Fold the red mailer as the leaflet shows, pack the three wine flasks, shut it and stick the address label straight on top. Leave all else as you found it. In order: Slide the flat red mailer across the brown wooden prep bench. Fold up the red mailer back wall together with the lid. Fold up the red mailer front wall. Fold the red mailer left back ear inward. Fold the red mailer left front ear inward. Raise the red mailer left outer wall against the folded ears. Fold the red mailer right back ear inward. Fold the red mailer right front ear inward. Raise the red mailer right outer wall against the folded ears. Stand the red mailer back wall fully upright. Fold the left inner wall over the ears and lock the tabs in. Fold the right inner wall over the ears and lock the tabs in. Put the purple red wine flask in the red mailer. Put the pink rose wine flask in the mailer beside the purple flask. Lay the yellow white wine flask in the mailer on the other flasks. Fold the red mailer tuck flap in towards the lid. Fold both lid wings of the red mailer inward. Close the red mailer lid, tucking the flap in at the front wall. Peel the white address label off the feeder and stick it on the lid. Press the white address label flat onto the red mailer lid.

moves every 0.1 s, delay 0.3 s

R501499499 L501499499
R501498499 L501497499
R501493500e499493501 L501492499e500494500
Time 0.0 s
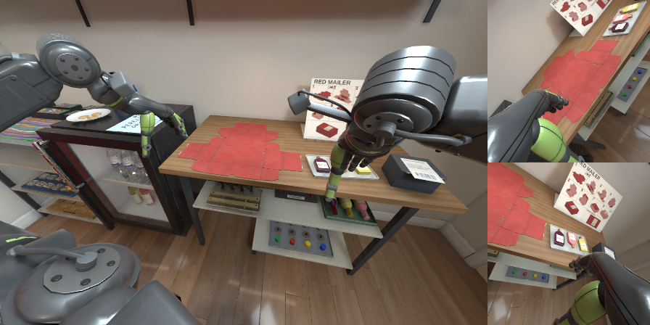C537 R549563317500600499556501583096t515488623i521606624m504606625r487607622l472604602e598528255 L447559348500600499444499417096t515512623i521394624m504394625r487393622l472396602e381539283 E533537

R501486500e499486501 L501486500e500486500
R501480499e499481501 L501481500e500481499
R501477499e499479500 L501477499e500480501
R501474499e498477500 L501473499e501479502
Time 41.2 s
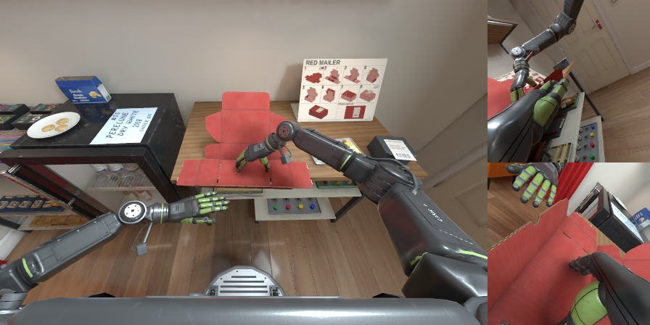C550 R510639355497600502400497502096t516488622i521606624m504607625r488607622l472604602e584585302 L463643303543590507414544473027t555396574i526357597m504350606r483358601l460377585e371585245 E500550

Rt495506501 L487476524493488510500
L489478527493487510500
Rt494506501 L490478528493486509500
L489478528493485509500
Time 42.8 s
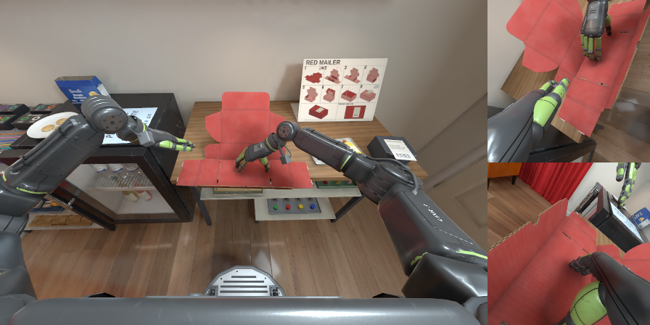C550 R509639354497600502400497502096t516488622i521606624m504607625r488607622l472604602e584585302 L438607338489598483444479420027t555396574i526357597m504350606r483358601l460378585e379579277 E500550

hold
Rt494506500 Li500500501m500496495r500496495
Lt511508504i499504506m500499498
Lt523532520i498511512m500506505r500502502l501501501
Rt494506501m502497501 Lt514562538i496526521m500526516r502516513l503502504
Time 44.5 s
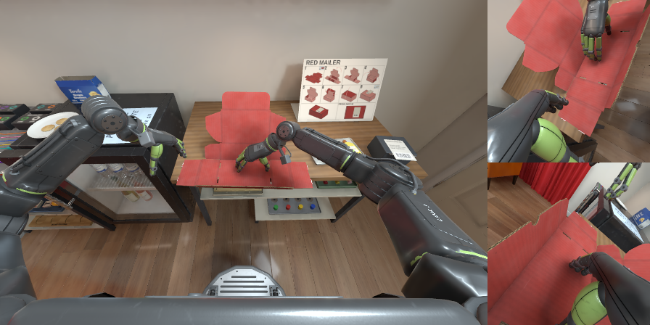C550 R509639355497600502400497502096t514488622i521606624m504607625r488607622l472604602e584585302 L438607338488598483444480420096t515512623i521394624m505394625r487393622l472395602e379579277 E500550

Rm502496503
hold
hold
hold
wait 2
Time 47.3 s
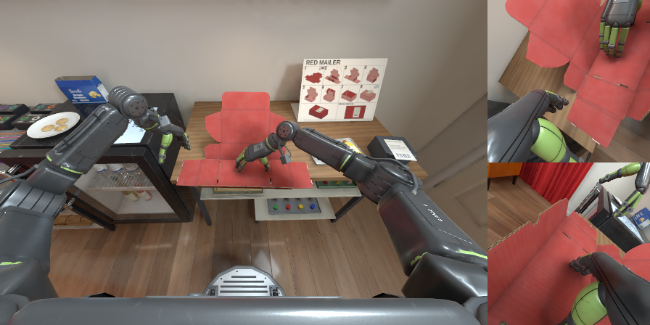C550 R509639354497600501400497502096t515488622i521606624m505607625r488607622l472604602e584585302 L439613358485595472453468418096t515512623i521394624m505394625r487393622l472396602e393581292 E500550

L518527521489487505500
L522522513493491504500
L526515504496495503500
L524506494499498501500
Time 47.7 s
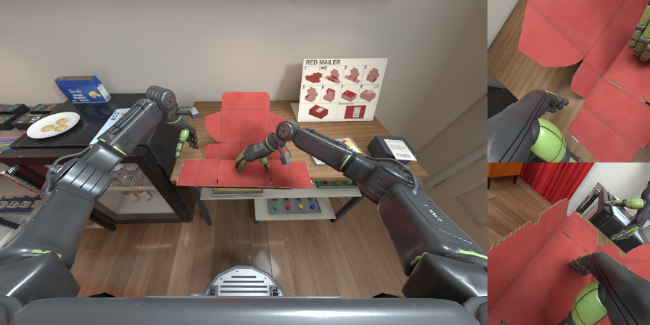C550 R509639354497600502400497501096t515488622i521606624m504607625r488607622l472604602e584585302 L445625369485587453471451418096t515512623i521394624m505394625r487393622l472396602e412580305 E500550

Rm501495503 L519498486502500500500
L510492477505501499500
L504488472507503498500
L505491470510505497500e468510479
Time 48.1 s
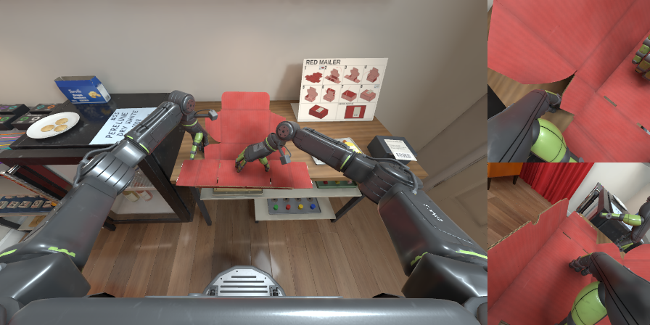C550 R509639354497600502400497501096t515488622i521606624m504607625r488607622l472604602e584585301 L455628367485585450476448418096t515512623i521394624m505394625r487393622l472396602e417582306 E500550

L511495471514506495500
L519498477515505494500
L525499485516504494500
L529502493516503494500
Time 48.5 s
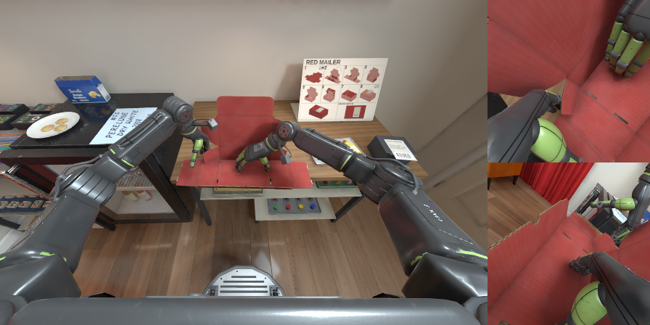C550 R509639354497600502400497501096t515488622i521606624m504607626r488607622l472604602e584585301 L458625355487593465469463412096t515512623i521394624m505394625r487393622l472396602e404587298 E500550

Rm501495502 L528506499515501494500i501501500
L524509503513501495500
L519510505510501496500
R502515496 L511506504505500497500i501499500
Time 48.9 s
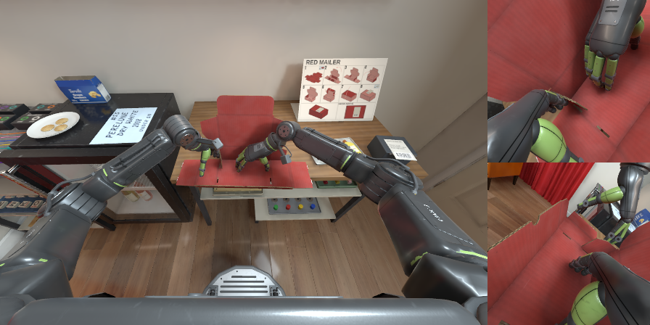C550 R509639354497600502400497501096t515488622i521606624m504607626r488607622l472604602e584585302 L470626352495599489463488408096t515512623i520396625m505394625r487393622l472396602e402593292 E500550

L501501501503499499500i501498499
L483496496507497498500i501499499
Rm502495501 L467493491512494496500
L462492487515492495500i500503501
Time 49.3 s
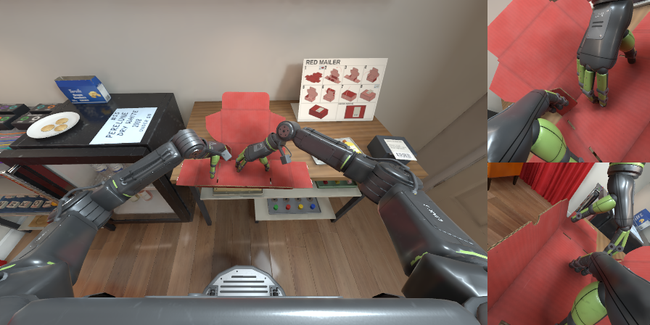C550 R509639354497600502400497501096t515488622i521606624m504607626r488607622l472604602e584585302 L475629353499600500463499407096t515512623i521395624m505394625r487393622l472396602e403597291 E500550

L466493485516492496500i499502501
L474497484516492497500i499501501
L480502484515491497500i500498500
L483504484515491497500i500498499e486504464
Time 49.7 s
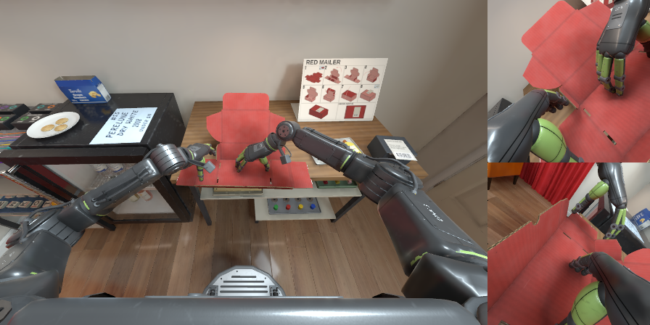C550 R509639355497600502400497501096t515488622i521606624m504607625r488607622l472604602e584585302 L461626349505598521474522406096t515512623i521397624m505394625r487393622l472396602e389597275 E500550

L486504484515492498500
Rm502495503 L500507489511494499500i500499500
L514509496507496499500
L519505506505497499500
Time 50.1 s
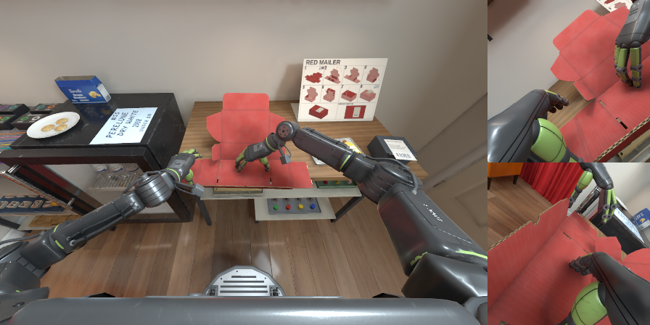C550 R509639355498600502400497501096t515488622i521606624m504607625r488607622l472604602e584585302 L453627343506590544487544411096t515512623i521395624m505394625r487393622l472396602e382600259 E500550

L517499514504498500500
Rm502494502 L512493521503498500500t501500500
L509488526502497500500
L513488526499499500500
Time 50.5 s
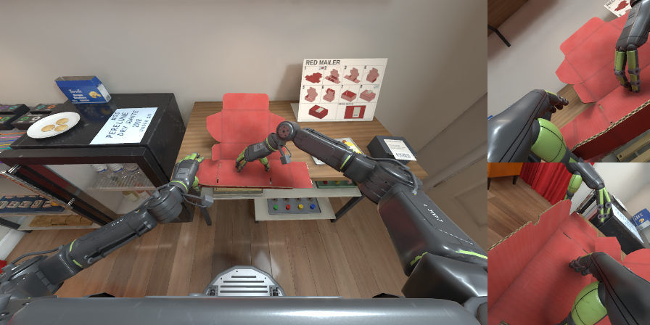C550 R509639355497600502400497501096t514488622i521606624m504607625r488607622l472604602e584585302 L460628345505585552492552415096t514513623i521394624m504394625r487393622l472396602e389608259 E500550

L520490523495501500500t501498501
L526492515496502500500e520501528
L529494508499504500500
L528497501500504500500
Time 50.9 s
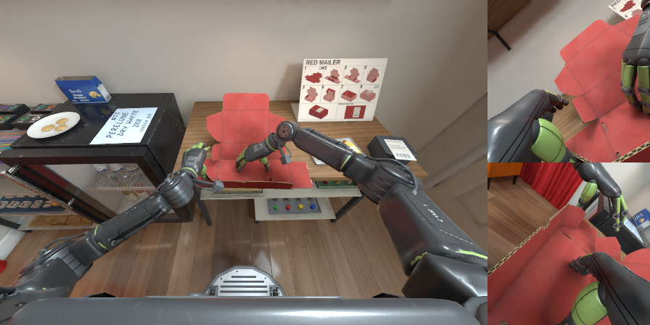C550 R509639355497600502400497501096t514488622i521606624m504607625r488607622l472604602e584585302 L466624355504586551493551414096t515514622i521394624m504394625r487393622l472396602e398611269 E500550

L527499495499504500500
L524501491500504500500t502499500
L520503490500504500500
L511502494
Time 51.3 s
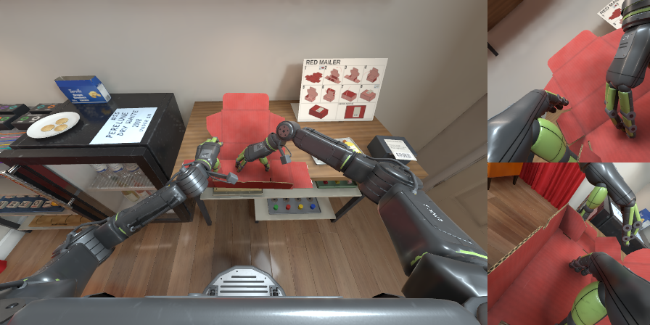C550 R509639355497600502400497501096t515488622i521606624m504607625r488607622l472604602e584585302 L478622356507587549488550414096t515512623i521394624m504394625r487393622l472396602e406612276 E500550

L503501498
Lt501501500
L500500500
Lt501502499
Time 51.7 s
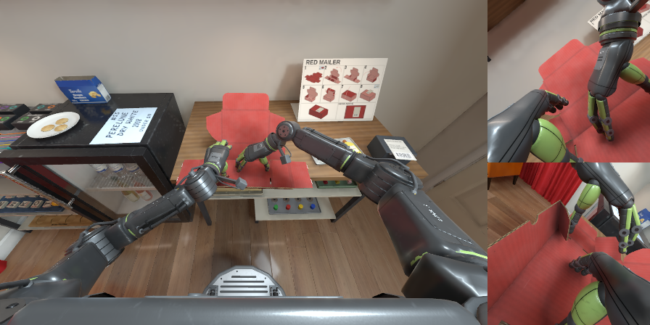C550 R509639355497600502400497501096t515488622i521606624m504607625r488607622l472604602e584585302 L484623353509587549485550415096t515511623i521394624m504394625r487393622l472396602e408614276 E500550

hold
Lt501501499
Lt502500500
Lt502499500
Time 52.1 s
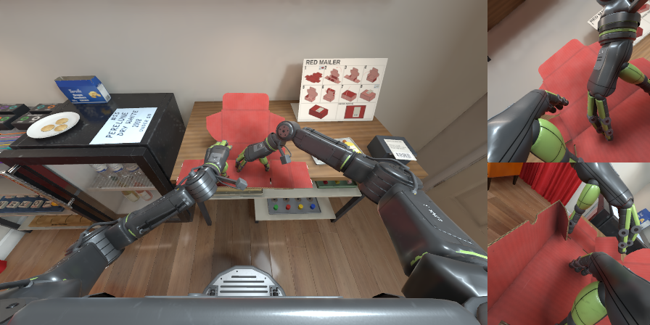C550 R509639355497600502400497501096t515488622i521606624m504607625r488607622l472604602e584585302 L484623353509587549485550415096t515511623i521394624m504394625r487393622l472396602e409614276 E500550

Lt501498501
Lt501496501
hold
hold
hold
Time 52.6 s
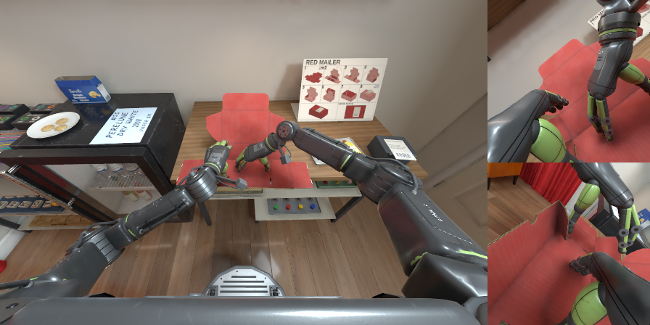C550 R509639355497600502400497501096t515488622i521606624m504607625r488607622l472604602e584585302 L484623353509587549485550415096t516510623i521394624m504394625r487393622l472396602e409614276 E500550

hold
hold
Rm502493502
hold
Lt500501500
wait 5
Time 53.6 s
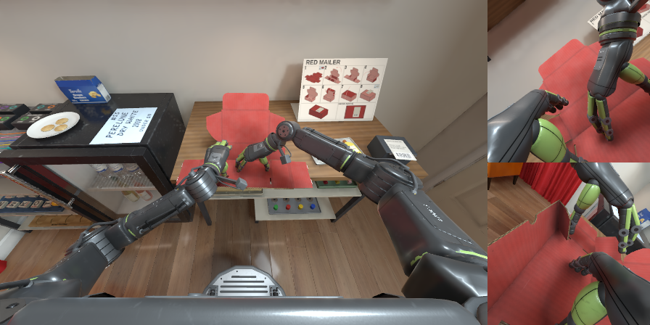C550 R509639355497600502400497501096t515488622i521606624m504607625r488607622l472604602e584585302 L484623353509587549485550415096t516507624i521394624m504394625r487393622l472396602e409614276 E500550

hold
L481497499501498500500
L462495499502495500500e472489486
L455494498502495500500t500502499e467486483
L455495497502495500500t499504499e468486480
L456500492504494500500t499504500e470489473
L458505487508493500500e472491464
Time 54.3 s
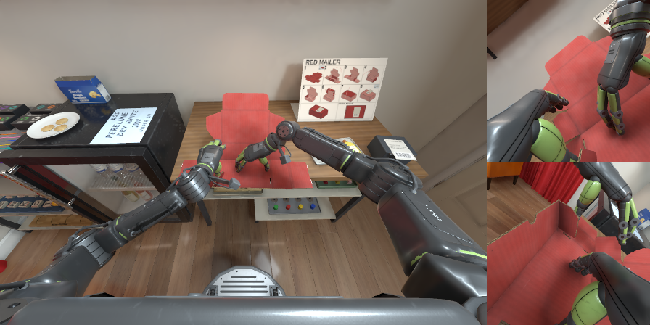C550 R509639354497600502400497501096t515488622i521606624m504607625r488607622l472604602e584585302 L473622352506586551489552415096t516507624i521394624m504394625r487393622l472396602e399611271 E500550

L461513480512493500500t500501500e477495455
Rt498505500 L465519476514493500500e483497451
L470522477513494500500
L475524484511495501500
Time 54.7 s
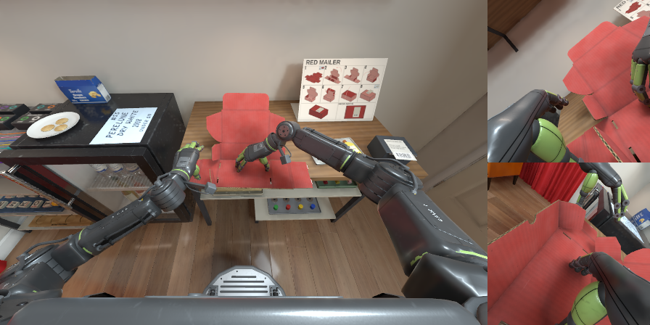C550 R509639355497600502400497501096t515488622i521606624m504606625r488607622l472604602e584585302 L454622348502581559497559419096t515512623i521394624m504394625r487393622l472396602e386606255 E500550

L483527498507497501500
L492525511
L498516520
L501503522
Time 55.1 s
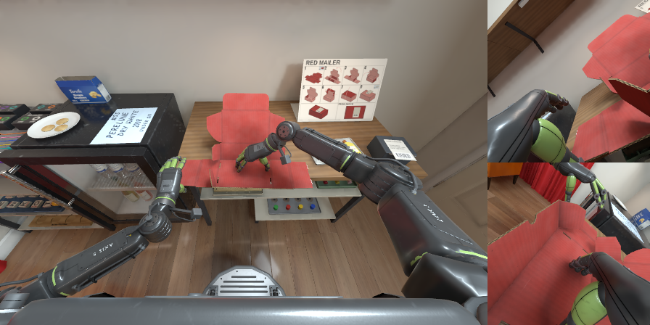C550 R509639355497600502400497501096t514489622i521606624m504607625r488607622l472604602e584585302 L441632341497569573503573431096t515512623i521394624m504394625r487393622l472396602e384607241 E500550

L503483516e500498515
L506467507499500500500e494492515
Rt499504501 L512459503498500500500e496494516
Rm502493503 L520459503496500500500e503499521
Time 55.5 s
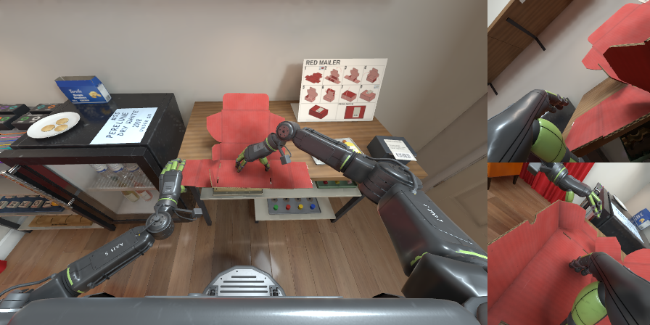C550 R509639355497600502400497501096t514489622i521606624m504606625r488607622l472604602e584585302 L440637348496568573503573432096t515512623i521394624m504394625r487393622l472396602e387609245 E500550

L527462504494500499500t502498501e511504528
Rt500504501 L533467505493500499500t503497501e520509534
L537474507492500499500e530512539
L540481510491499499500t504494502e538513542
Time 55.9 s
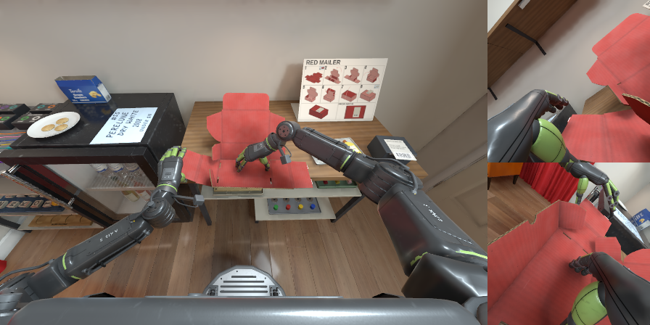C550 R509639355497600502400497501096t514488622i521606624m504606625r488607622l472604602e584585302 L446620350496571570503570429096t513514622i521394624m504394625r487393622l472396602e388608254 E500550

L541488512491499499500e542512541
L540494512491500500500t503495502
Rm502494502 L536501511493500500500t502496501
L532506509494500499500
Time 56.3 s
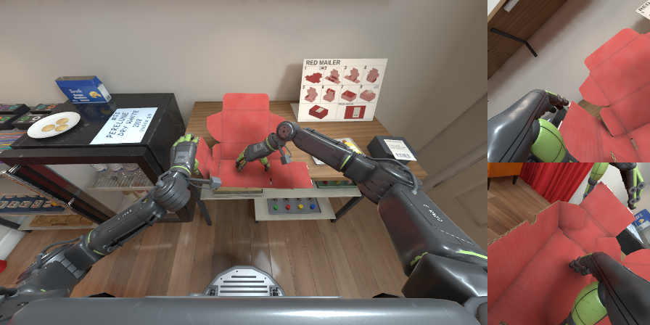C550 R509639355497600502400497501096t514489622i521606624m504606626r488607622l472604602e584585302 L462610352497579561504561421096t515513622i521394624m504394625r487393622l472396602e402613271 E500550

L529508507495500499500
Rm502494501 L527508506496500500500
Rt500503500 L518505504t508498501
L505501501t511497501
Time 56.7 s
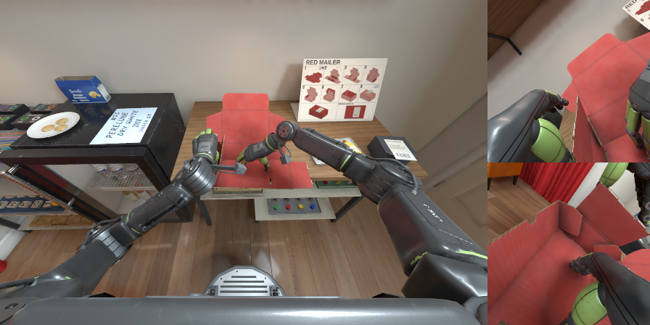C550 R509639355497600502400497501096t515489622i521606624m504606626r488607622l472604602e584585302 L477611355497585552504552415096t512511623i521394624m504394625r487393622l472396602e417616280 E500550

Rt500504501 L485497497t514497501e484497495
L468494492t515498501e468495488
L460495490t511499500e462494481
Rt500504501m502495502 L459498490t507501500e462492478
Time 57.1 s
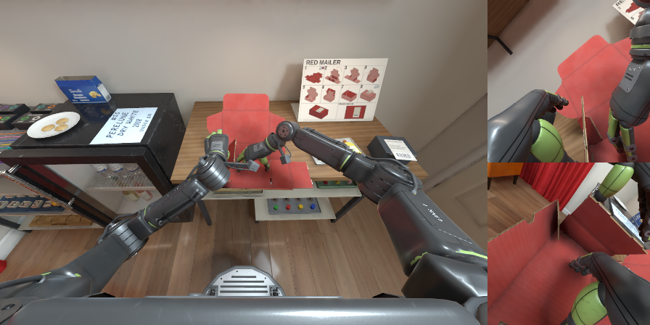C550 R509639355497600502400497501096t515488621i521606624m504606625r488607622l472604602e584585302 L481612356497587550503550413096t509510622i521394624m505394625r487393622l472396602e418615281 E500550

L462503491e464492476
Rm502495503 L466508492501500500500t501501500e467492474
Rt501503501 L470511494502500500500t494502500e471491474
L473512496t492503500e475490476
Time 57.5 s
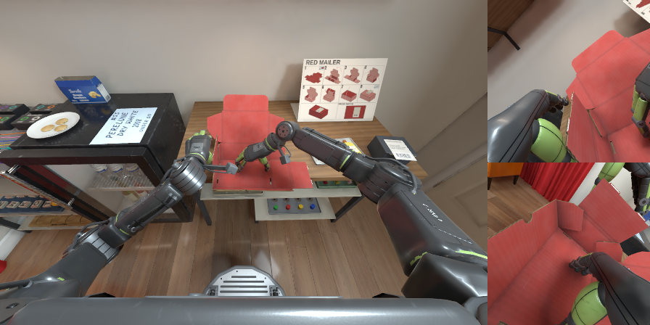C550 R509639355497600502400497501096t515488622i521606624m504606625r488607622l472604602e584585302 L464611352497586550504550414096t524509623i521394624m504394625r487393622l472396602e402612272 E500550

L476514496t493503500e479490479
Rm501495502 L480514497t496501500
L489509498
hold
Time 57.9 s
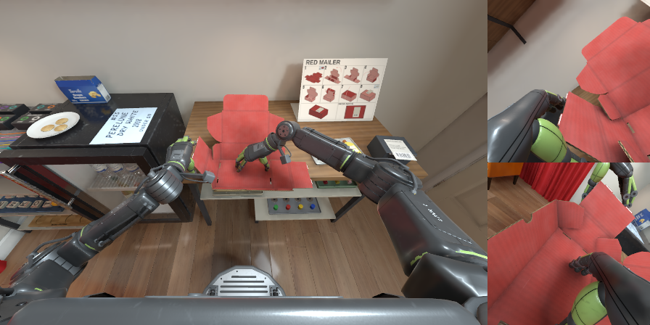C550 R509639355497600502400497501096t515488622i521606624m504606626r488607622l472604602e584585302 L451616350498586552504552414096t518512623i521394624m504394625r487393622l472396602e390608261 E500550

L500499501
hold
Rm501496502
hold
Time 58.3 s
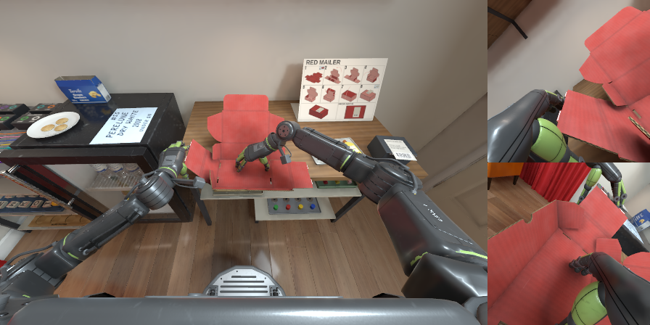C550 R509639355497600502400497501096t515489622i521606624m504606626r488607622l472604602e584585302 L447620349498586552504552414096t515512623i521394624m504394625r487393622l472396602e388606259 E500550

Rt501504501
hold
Rt502504501
Rm502497501
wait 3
L501500500
hold
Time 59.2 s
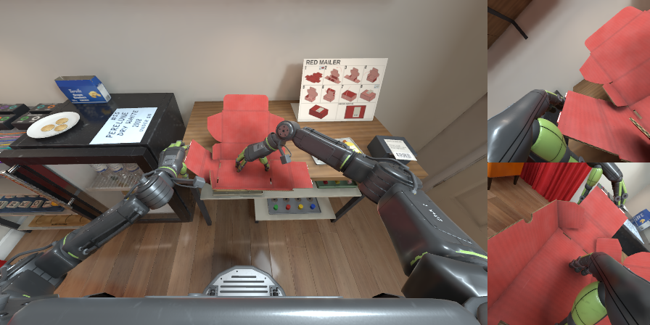C550 R509639355498600502400498501096t515489622i521606624m504606625r488607622l472604602e584585302 L447619349498586552504552414096t515512623i521394624m504394625r487393622l472396602e388606259 E500550

hold
hold
Rm501497502
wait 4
Rt502503501
hold
Rm501497503
hold
Rt503503500
hold
Rt503503501
Rt503503501m501497501
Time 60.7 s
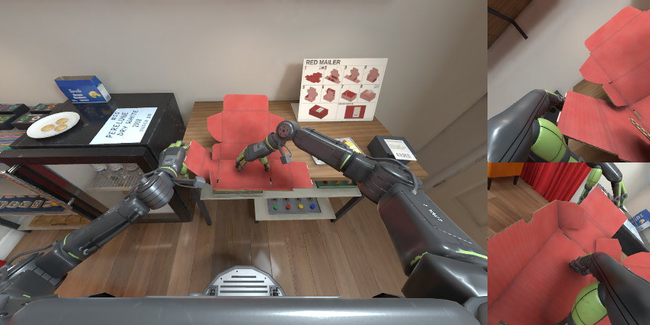C550 R509639355497600502400497501096t515489622i521606624m504606626r488607622l472604602e584585302 L447619349498586552504552414096t515512623i521394624m504394625r487393622l472396602e388607259 E500550

hold
R503514495 L499498497
R503506495 L495491485499502500500
R503498495 L493484476497504501500
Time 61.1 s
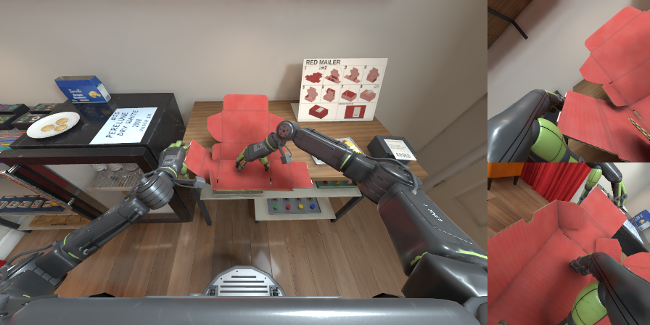C550 R509639355497600502400497501096t515489622i521606624m504606626r488607622l472604602e584585302 L447619349498586552504552414096t515512623i521394624m504394625r487393622l472396602e388607259 E500550

R502490496 L501481483494509502500
R501480497t499498501 L511481495492513502500
R501468499500501500500t498497500m500501499e504483505 L516482501491515502500
R502462500499502500500t498497500m499502499e505480505 L517483503490516502500
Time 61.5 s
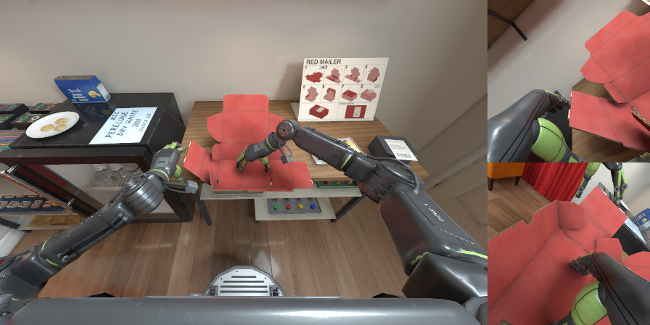C550 R510637353499600500400499500096t518492623i521606624m505605627r488607622l472604602e585584301 L446614342500588547497547412096t515512623i521394624m504394625r487393622l472396602e382600256 E500550

R504457501499504500500m499502499e507479504 L517483503490516502500
R508458501499507500500t499499500 L518484503491516502500
R518470501499511498500 L518486503492516502500
R526484501498515496500 L519488504493516502500
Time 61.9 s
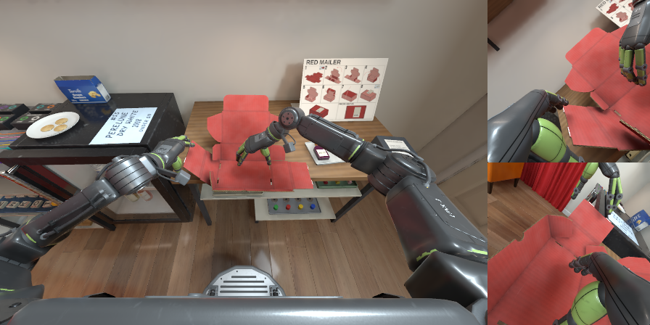C550 R511622353499600500400499504096t516488623i521606624m504606626r488607622l472604602e587576303 L452607342506594533475534409096t515512623i521394624m504394625r487393622l472396602e380592265 E500550

R530494501497517496500 L520490505494517502500
R530498501497517496500 L519492505495518502500
R530500501497517495500 L519494505496518502500
R530499501497517495500 L518496505497517503500
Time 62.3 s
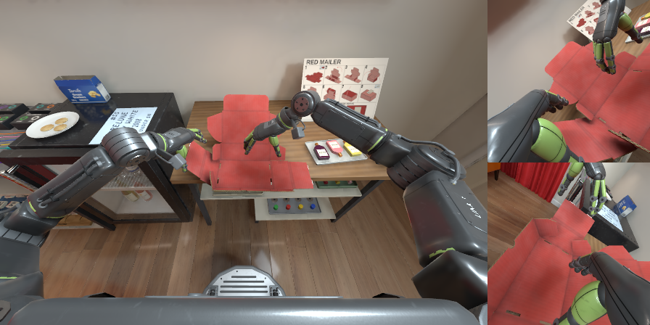C550 R520613354504600497403504525096t515488623i521606624m504606626r488607622l472604602e595571300 L460602344509597521451522416096t515512623i521394624m504394625r487393622l472396602e384588276 E500550

R530499500497517496500 L518498505498517503500
R530499501497516496500e514490491 L519498506498518502500
R529499501497516495500e512490492 L519498506498518502500
R529499501497517495500 L518499506499518503500
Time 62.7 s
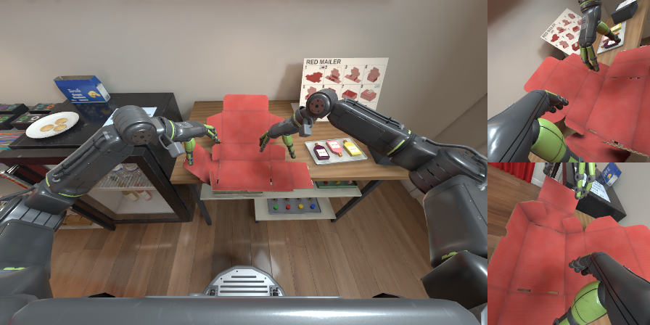C550 R534613354509599490413512549096t515488623i521606624m504606626r488607622l472604602e603569295 L468601346509599513429516431096t515512623i521394624m504394625r487393622l472396602e389586284 E500550

R529499501497517495500 L518499505499518503500
R529498501497517496500 L518499505499518503500
R530499501497517496500 L518499506498517503500
R530500501497517495500 L519499506498517502500
